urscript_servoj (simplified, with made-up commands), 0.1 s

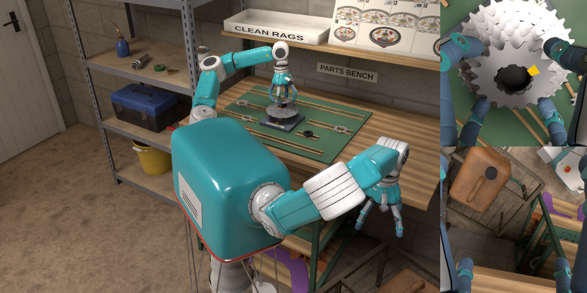R joints 21 140 -7 127 -42 73 115, 294 -383 1002, 0 0 -100, 0 100 0, 126, tips 0 -73 123, 72 0 123, 0 72 123, -72 0 123. L joints 88 81 -64 91 -70 99 -107, 478 377 984, -2 -13 -99, -78 -62 9, 71, tips 0 42 123, 42 0 123, 0 -43 123, -43 0 123. Torso joints 324. Base. Camera -417 -983 1824, 33 77 -55, 90 -44 -7
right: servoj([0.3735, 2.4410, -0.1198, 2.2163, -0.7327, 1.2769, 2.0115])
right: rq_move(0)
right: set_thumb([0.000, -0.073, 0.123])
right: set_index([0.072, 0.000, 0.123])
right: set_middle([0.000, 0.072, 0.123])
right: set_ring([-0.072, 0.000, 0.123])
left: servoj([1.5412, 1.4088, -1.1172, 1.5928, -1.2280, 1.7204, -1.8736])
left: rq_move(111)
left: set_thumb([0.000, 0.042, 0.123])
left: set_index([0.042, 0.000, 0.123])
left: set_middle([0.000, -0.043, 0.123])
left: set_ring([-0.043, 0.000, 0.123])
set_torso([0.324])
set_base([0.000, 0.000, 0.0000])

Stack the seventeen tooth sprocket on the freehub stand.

right: servoj([0.3724, 2.4407, -0.1191, 2.2158, -0.7326, 1.2770, 2.0114])
left: servoj([1.5367, 1.4116, -1.1172, 1.5974, -1.2293, 1.7142, -1.8722])
left: rq_move(141)
left: set_thumb([0.000, 0.041, 0.123])
left: set_index([0.039, 0.000, 0.123])
left: set_middle([0.000, -0.040, 0.123])
left: set_ring([-0.040, 0.000, 0.123])
set_base([0.000, 0.000, -0.0001])
